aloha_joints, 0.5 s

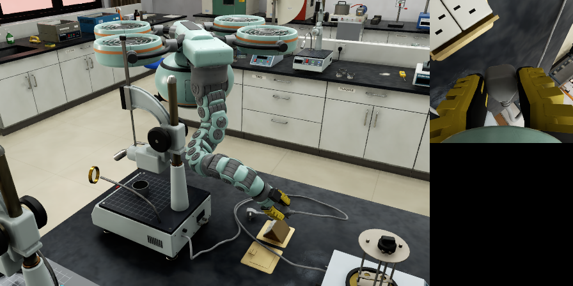R joints -20 6 30 24 97 -28 -5, 597 150 117, 11 69 -71, -59 62 51, 30. Torso joints 597. Camera 1485 -333 879, -86 24 -46, 28 96 -1
[-0.345, 0.097, 0.518, 0.415, 1.691, -0.480, -0.095, 0.34, 0.597]

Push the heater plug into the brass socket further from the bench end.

[-0.004, 0.011, 0.505, 0.514, 1.657, -0.385, 0.384, 0.24, 0.601]
